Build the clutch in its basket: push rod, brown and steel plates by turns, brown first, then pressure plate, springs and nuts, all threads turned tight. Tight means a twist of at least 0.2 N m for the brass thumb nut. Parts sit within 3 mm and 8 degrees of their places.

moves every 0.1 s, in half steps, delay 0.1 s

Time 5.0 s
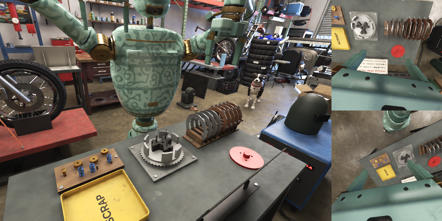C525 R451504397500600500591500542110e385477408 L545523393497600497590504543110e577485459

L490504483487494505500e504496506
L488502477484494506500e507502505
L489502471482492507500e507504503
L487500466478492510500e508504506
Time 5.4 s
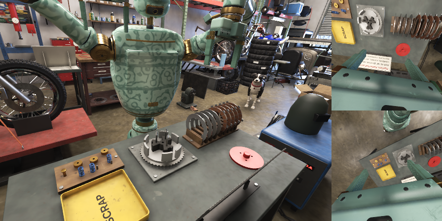C525 R451504397500600500591500542110e385477408 L543524389494599487588512547110e578485460

L484498462474492510500e510504507
L485494459471494511500e512506507
L483488455468496512500e513504510
L482484451464496513500e515510506
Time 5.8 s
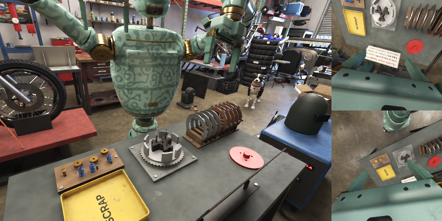C525 R451504397500600500591500542110e385477408 L540523380487594467583528548110e580486461

L479476447461498514500e514508508
L477468448459502515500e515508511
L474460449454504515500e517510512
L470450454452508516500e517510512
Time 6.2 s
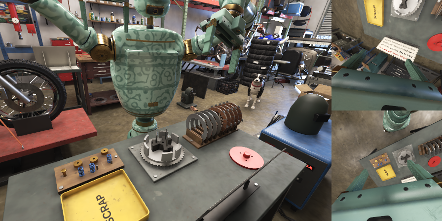C525 R451504397500600500591500542110e385477408 L536518368479579442579549537110e582487463

L468440460449512517500e516506514
L462432468444514517500e518508514
L462422477440518513500e519512513
L469414486436522502500e517512512
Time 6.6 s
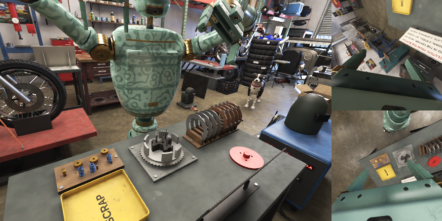C525 R451504397500600500591500542110e385477408 L528505360465548419574566507110e586489465

L480412496433524488500e516510514
L482418505433524477500e515512511
L477424518433526473500e513510510
L467434536434530471500e513510510
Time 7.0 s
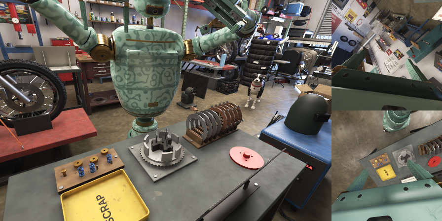C525 R451504397500600500591500542110e385477408 L524487359453510412578551464110e589491468

L458446551436532467500
L452464564440536463500
L450482574443538460500e512504516
L449500582447540457500e514512513
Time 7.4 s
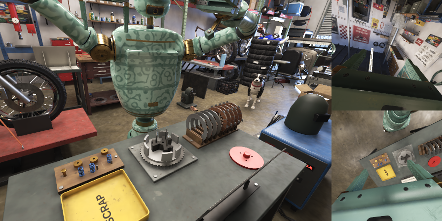C525 R451504397500600500591500542110e385477408 L515476371432488428572505431110e591493471

L453526587452542455500e513514510
L461544590457544453500e510508511
L470562589463544451500e510508511
L480578585467542446500e510510511
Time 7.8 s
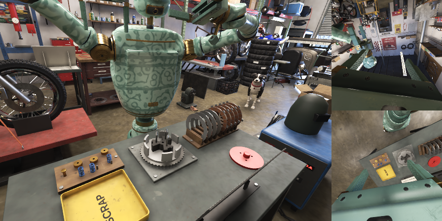C525 R451504397500600500591500542110e385477408 L505483390410495457541458419110e594495473

L494590578469540445500e509508510
L510600572475538443500e510506513
L524602565479534443500e508504512
L536602557484532443500e505502509
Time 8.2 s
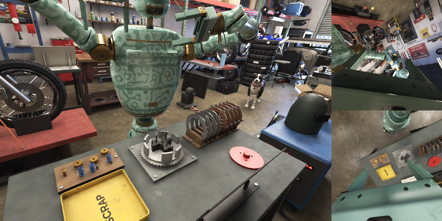C525 R451504397500600500591500542110e385477408 L505503406406528482495433426110e597497476

L549600548488528442500e507506510
L559596539490524443500e507506510
L568588534494520445500e507506510
L573578528495516447500e504504506
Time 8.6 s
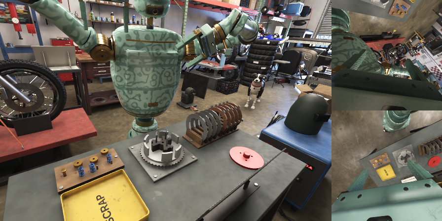C525 R451504397500600500591500542110e385477408 L516525416423563495453438437110e599499479

L576568520497514448500e505502509
L578558517498510451500e504504506
L577550514499506454500e503500508
L573540512501504459500e503500508
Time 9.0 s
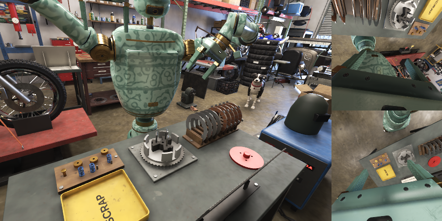C525 R451504397500600500591500542110e385477408 L532539421450587499429459443110e600500481

L570530511500502461500e504504506
L567524507500500465500e504504506
L560518507501498468500e503504503
L552514505499496471500e501502503
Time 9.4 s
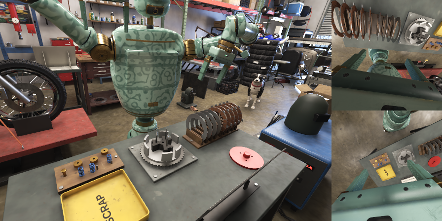C525 R451504397500600500591500542110e385477408 L548546423476597500420480444110e601501483

L546510505500496476500e502500505
L540506504500498480500e502500505
L531504505499498482500e501500503
L524502504500496485500e500500500
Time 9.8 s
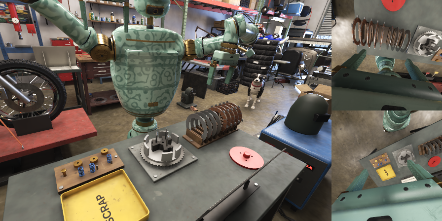C525 R451504397500600500591500542110e385477408 L557548424493600500419494442110e602502484

L519500502500496489500e500500500
L513500501501498494500e500500500
L507500503
hold
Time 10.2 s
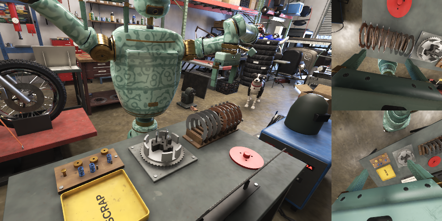C525 R451504397500600500591500542110e385477408 L561549425500600500420500440110e602502485

hold
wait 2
R493522486500508500460
R484548471500516500460
R477568457500522500460
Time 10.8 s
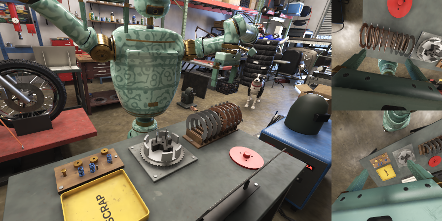C525 R451506396500600499592500540106e384478407 L561549425500600500420500440110e602502485

R474578449500526500460
R472582449500528500466
R472582449500528500500
R472582449500526500500
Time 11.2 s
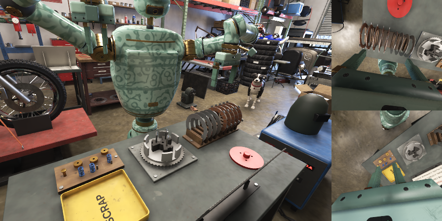C525 R446522385500600500598500522032e378489403 L561549425500600500420500440110e602502485

R473582447498526499500 L500500500
R473582447497528501500
R474582449499528502500
R474582449500528500500
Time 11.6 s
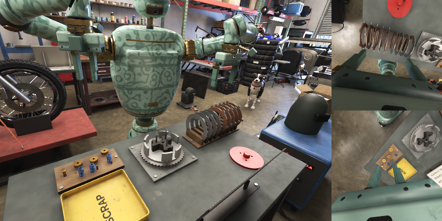C525 R440541373500600500600500502032e374499401 L561549425500600500420500440110e602502485

R472582449498528499500
R472582449498528499500
R473582447500528500500
R473582447498526499500
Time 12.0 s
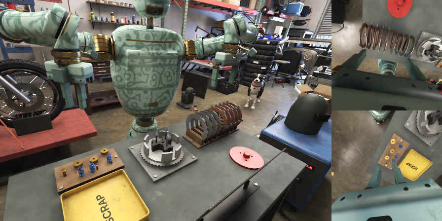C525 R434559362500600500598500480032e372508399 L561549425500600500420500440110e602502485

R475582448497526501500
R474582449497526501500e513524486
R477582453498524499500e515520485
R483586464498520499500e515526485
